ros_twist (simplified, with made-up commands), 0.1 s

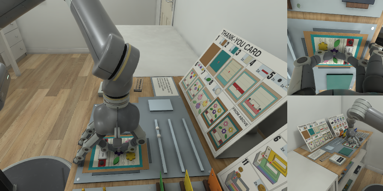R 455 -328 12, -4 2 -100, -93 36 5, 6, tips 0 -18 158, 30 108 170, 0 11 160, -30 108 169. Base. Camera 373 -653 436, 36 73 -57, 90 -43 2

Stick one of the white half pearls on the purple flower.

twist: {linear: {x: 0.044, y: 0.008, z: 0.088}, angular: {x: 0.00, y: 0.00, z: 0.00}}
gripper: {position: 0.018}
thumb: {thumb_x: 0.000, thumb_y: -0.036, thumb_z: 0.001}
index: {index_x: 0.000, index_y: 0.041, index_z: -0.030}
middle: {middle_x: 0.000, middle_y: 0.052, middle_z: 0.000}
ring: {ring_x: 0.000, ring_y: 0.041, ring_z: -0.025}
cmd_vel: {linear: {x: 0.000, y: 0.000}, angular: {z: 0.00}}
